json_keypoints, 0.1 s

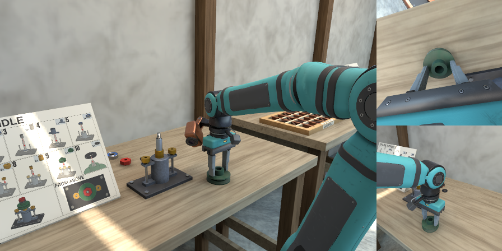R 396 -55 38, 0 0 -100, -14 99 0, 53. Base. Camera -325 541 489, 80 -52 -31, -55 -84 0
{"arm": {"points": [396.1, -54.5, 157.6, 400.9, -90.6, 37.7, 390.6, -18.6, 37.6]}, "base": [0.0, 0.0, 0.000]}

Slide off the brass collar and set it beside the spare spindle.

{"arm": {"points": [395.7, -53.9, 164.2, 400.5, -90.2, 44.3, 390.2, -18.2, 44.1]}, "base": [0.0, 0.1, 0.000]}
